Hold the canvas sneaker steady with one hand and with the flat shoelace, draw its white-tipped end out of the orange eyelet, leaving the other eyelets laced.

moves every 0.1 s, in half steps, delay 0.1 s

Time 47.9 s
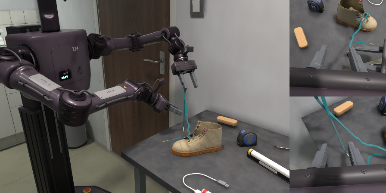C520 R535614503583553519522500402042e441570419 L549588510524577441408500461046e481547604

L498498499
R497496501
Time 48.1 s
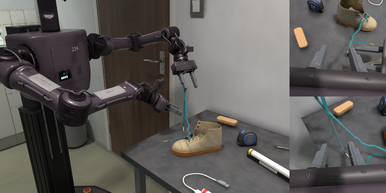C520 R535614503583553519522500402042e441570419 L549588510524577441408500461046e481547604

hold
hold
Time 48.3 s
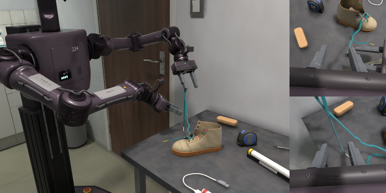C520 R535614503583553519522500402042e441570419 L549588510524577441408500461046e481547604

hold
hold
R503502499496498498500
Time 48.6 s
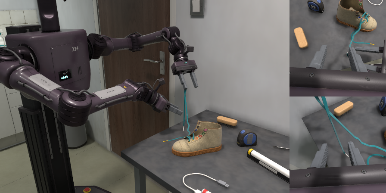C520 R535613503583553519522500402042e441570419 L549588510524577441408500461046e481547604

R509506500495496498493
R517508501490494498500
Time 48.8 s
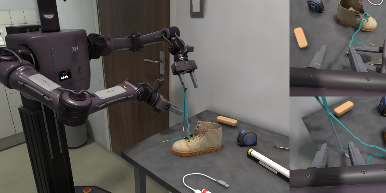C520 R535614503583553519523499403042e441570419 L549588510524577441408500462046e481547604

R522514501484490497488
R524516504483488494500
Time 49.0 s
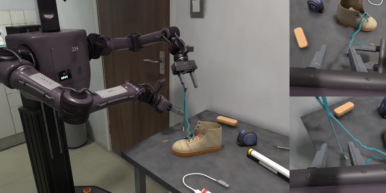C520 R537615503583553519525495403042e442569420 L549588510524577441408500461046e481547604

R525514503483490494493
R517508501486492496500
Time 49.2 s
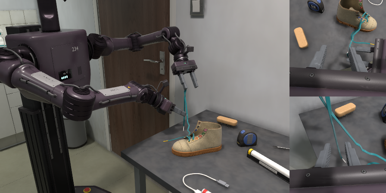C520 R541617504583553519529488405030e444567422 L549588510524577441408500461046e481547604

R509504500492494499500
R503502499
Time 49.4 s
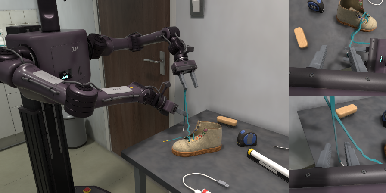C520 R543618504583553518532482407027e445566424 L549588510524577441408500461046e481547604

hold
hold
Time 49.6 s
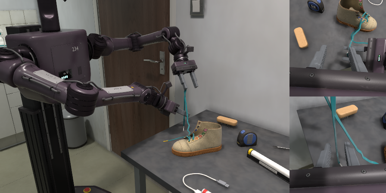C520 R544619504583553519533481408027e445565425 L549588510524577441408500461046e481547604

R496498498500500500472
hold
hold
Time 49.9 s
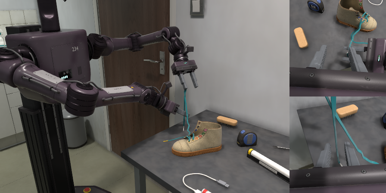C520 R544619504583553519533481408027e445565425 L549588510524577441408500462046e481547604

hold
hold
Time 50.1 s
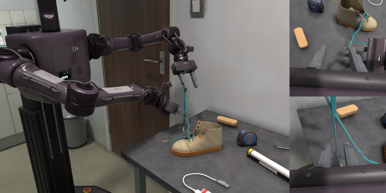C520 R544619504583553519533481408018e445565425 L549588510524577441408500461046e481547604

hold
hold
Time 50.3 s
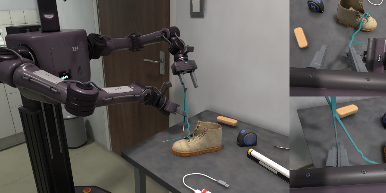C520 R544619504583553519533481408000e445565425 L549588510524577441408500461046e481547604

R498502499
R496510498
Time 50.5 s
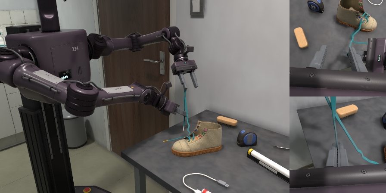C520 R544619504583553519533481408000e445565425 L549588510524577441408500461046e481547604

R494518495
R492526490
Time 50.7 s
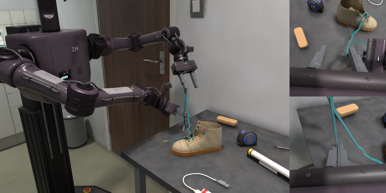C520 R543620504583553519533481408000e445566425 L549588510524577441408500461046e481547604

R489528486501504512500
R482530485503506523500
